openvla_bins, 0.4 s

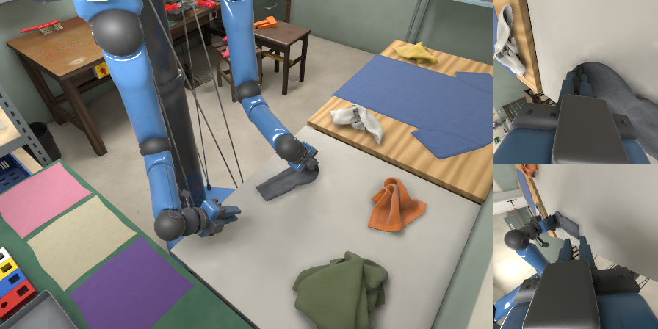R -38 146 949, 67 -2 74, -40 83 38, 17. L 239 -3 1169, 51 23 83, -57 82 12, 13. Base. Camera 1047, -3 -69 -72

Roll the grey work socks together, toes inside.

125 131 127 125 129 131 46 130 130 135 155 153 109 22 128 128 128
